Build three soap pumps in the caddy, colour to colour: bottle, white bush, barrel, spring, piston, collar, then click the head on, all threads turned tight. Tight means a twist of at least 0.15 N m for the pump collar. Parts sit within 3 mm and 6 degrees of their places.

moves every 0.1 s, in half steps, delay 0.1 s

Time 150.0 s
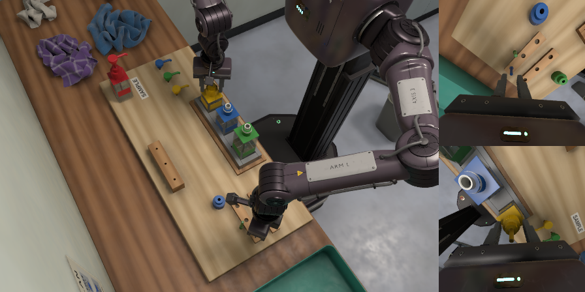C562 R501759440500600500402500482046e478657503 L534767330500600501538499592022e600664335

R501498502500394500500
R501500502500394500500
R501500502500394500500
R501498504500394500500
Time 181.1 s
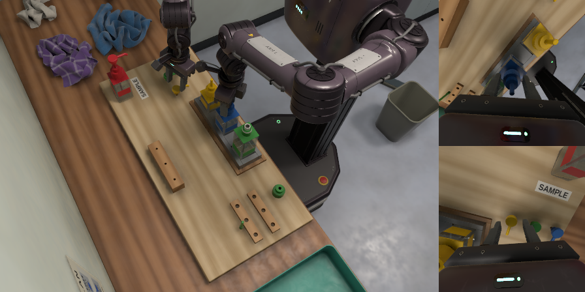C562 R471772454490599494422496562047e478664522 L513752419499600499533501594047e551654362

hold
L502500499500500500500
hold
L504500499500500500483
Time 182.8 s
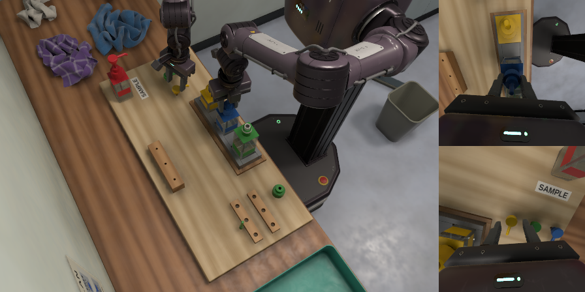C562 R471772454490599494422496562047e478664522 L513752419500600500597500525036e551647365

L501500497499610503500
L501498497499610503500e499470523
L501498497498612501500
L502498499498612501500
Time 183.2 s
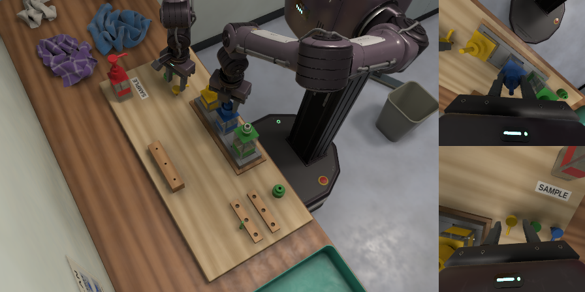C562 R471772454490599494422496562047e478664522 L513752419500600500577500437036e551639371

L502500499499610503500e500472527
L502500499499610503500
L501498497498610501500
L501498497498610501500e501474529
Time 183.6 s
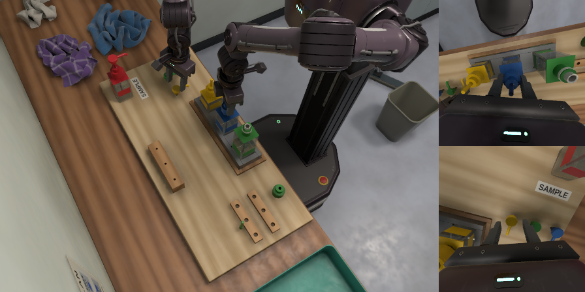C562 R471772454490599494422496562047e478664522 L513752419500600500515500401036e552634375

L501500497500610500500
L501500497499610503500
L502500499499610503500e499488517
L500498500499610503500e497500505
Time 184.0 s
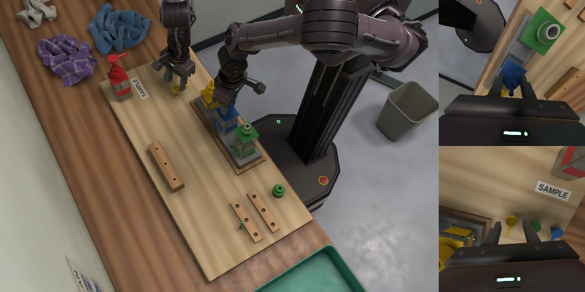C562 R471772454490599494422496562047e478664522 L514752419500600500429500429036e552628381

L499500498499612503500e497500505
L499500498499610503500e498502501
L499500498499602503511
L500498500499564503500
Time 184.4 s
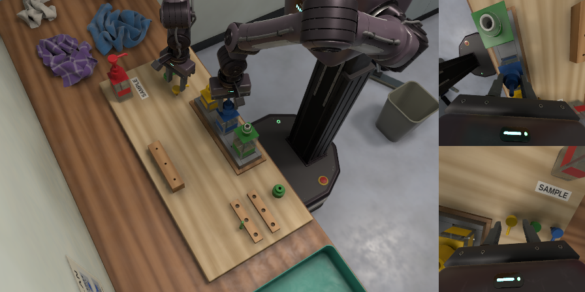C562 R471772454490599494422496562047e478664521 L514752419501600500400501494036e552628382

L500498500499522504500
hold
hold
hold
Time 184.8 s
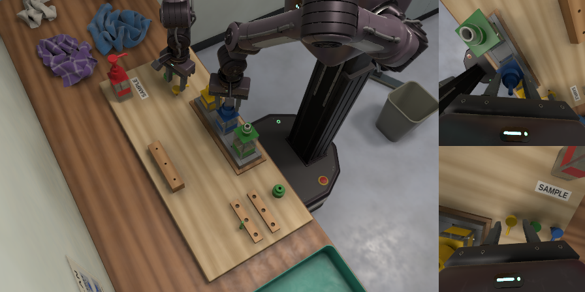C562 R471772454490599494422496562047e478664522 L513752419500600500401500513047e552627383

L504500501500492500500
L504500501500454500500
L504498499500412500500
L503498497501394502500
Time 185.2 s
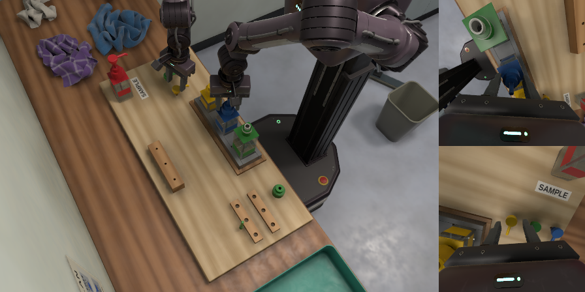C562 R471772454490599494422496562047e478664522 L513752419500600499401500489047e552628382

L504500499501390502500
L504500501502390499500
L502498499502390499500
L502498499501390502500e497528478
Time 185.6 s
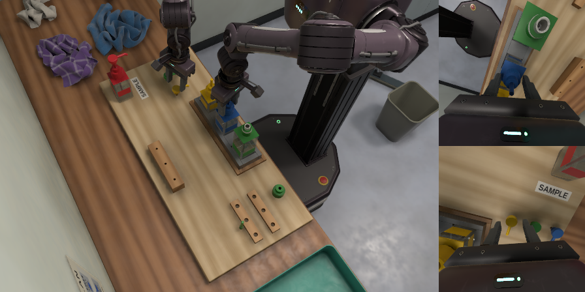C562 R471772454490599494422496562047e478664522 L513752418500600500450500413047e552636372

L502500499501390502500
L504500499500390500500
L502500499500390500500e496532482
L503498501500390500500
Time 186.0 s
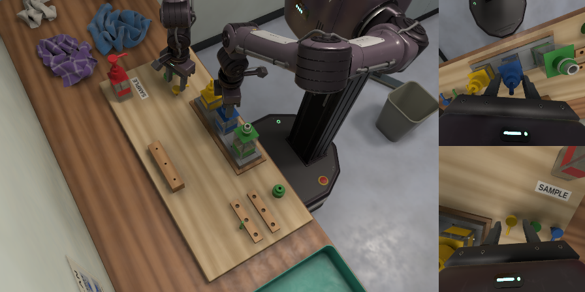C562 R471772454490599494422496562047e478664522 L513752419499600500521500402047e551641369

L504498501500390500500e498528486
L504500499501388502500
L502500499501390502500
L502498499502390499500e500524487
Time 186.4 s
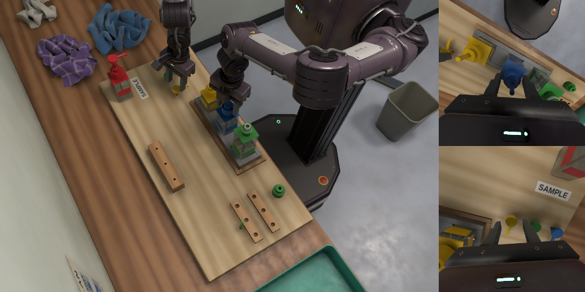C562 R471772454490599494422496562047e478664522 L513752419499600500587501450047e551647365

L502498499502390499500
L504500499500390500500
L504500501500390500500
L503498501501390502500e499506498
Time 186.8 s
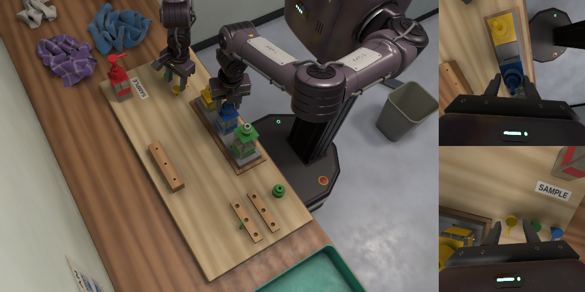C562 R471772454490599494422496562047e478664522 L513752419500600500592500540047e551655362

L502498499501390502500e499498503
L504498501500390500500e499494503
L504500499502396499500e501494502
L502500499500436500500
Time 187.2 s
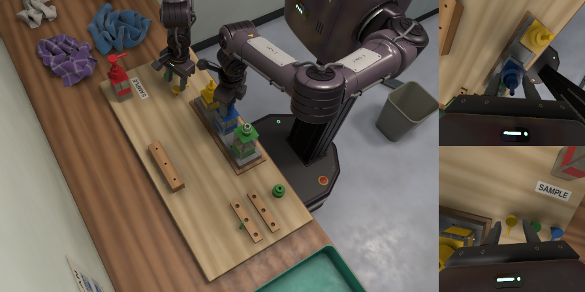C562 R471772454490599494422496562047e478664522 L513752419499600500533500594047e551654362

L502498499500478500500
hold
hold
L504500499500500500483
hold
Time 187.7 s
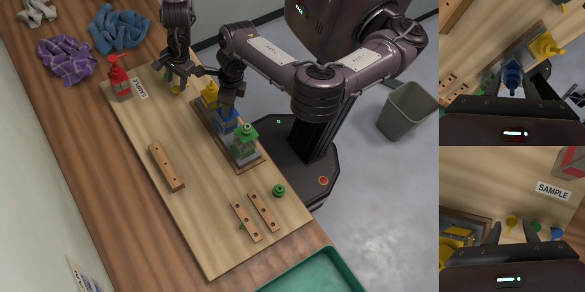C562 R471772454490599494422496562047e478664522 L513752419500600500524500597047e551654362

hold
hold
hold
hold
L504498501501508502500
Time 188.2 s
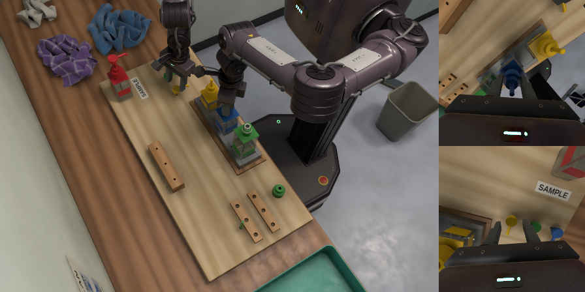C562 R471772454490599494422496562047e478664522 L513752418500600500524500597036e551654362

L504498501500546500500
L502498499500588500500
L500498500500606500500e500470513
L502500499500610500500
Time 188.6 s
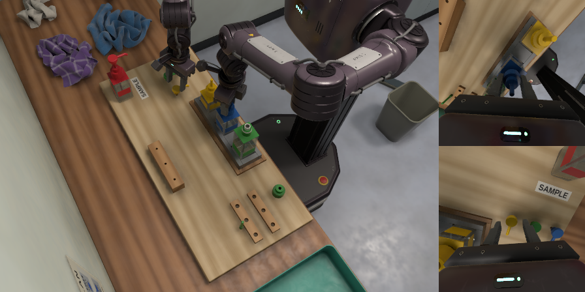C562 R471772454490599494422496562047e478664522 L513752418500600500555500583036e551652363

L502500499499610503500
L502500499499610503500e499470517
L501500497498610501500
L501500497498610501500
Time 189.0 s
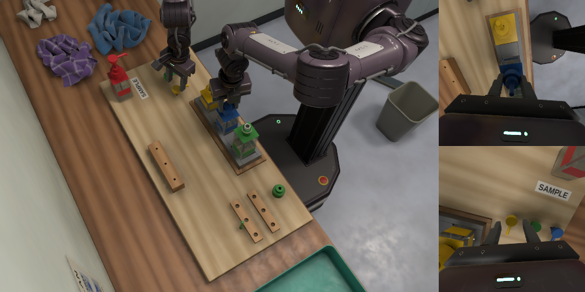C562 R471772454490599494422496562047e478664522 L513752419500600500599500515036e551645366

L502500499499610503500
L502500499500612500500e500470521
L502500499500612500500
L502500499498610501500
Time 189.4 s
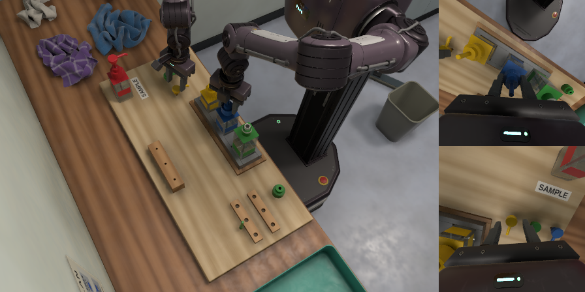C562 R471772454490599494422496562047e478664522 L513752419500600500577500437036e551639370

L502500499498610501500e498472528
L502500499500610500500
L501500497498610501500
L501500497498610501500e501472535
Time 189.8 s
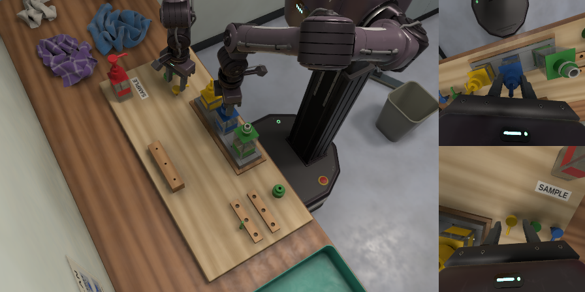C562 R471772454490599494422496562047e478664521 L513752419500600500495500400036e552632377

L501500497498610501500
L501500497499610503500e499490517
L501500497499610503500e498502501
L501500497498610501500e497502503
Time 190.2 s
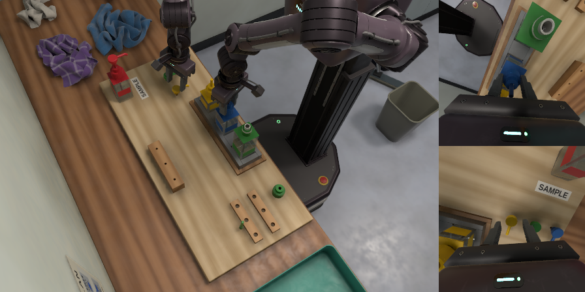C562 R471772455490599494422496562047e478664522 L513753419500600500422500437036e552628381

L501500497499612503500e496504501
L502500499499604503511
L500498500499564503500
hold
